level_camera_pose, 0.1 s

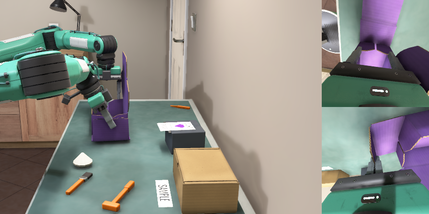R -157 434 1234, 46 89 8, -17 0 99, 2. L -210 418 1521, 0 100 0, 99 0 16, 82. Base. Camera 518, 0 29 96, 100 -2 0
R461609558546589508483500599002 L447604630500600500599500516082 B500500500

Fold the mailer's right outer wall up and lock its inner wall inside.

R461602560546589507482501598000 L447607630500600500599500516082
